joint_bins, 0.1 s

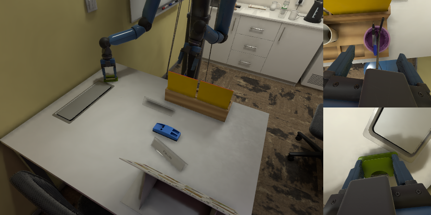R joints 24 18 68 15 -80 -66, 552 -365 353, 22 19 -96, 64 -77 0, 63. L joints -15 -11 133 0 -100 0, 409 127 521, 36 -10 -93, -26 -96 0, 94. Torso joints 726. Base. Camera 1417 461 1144, -66 -32 -68, -46 89 3

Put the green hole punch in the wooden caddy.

128 128 131 128 125 129 143 128 128 128 128 128 128 255 128 128 128 128
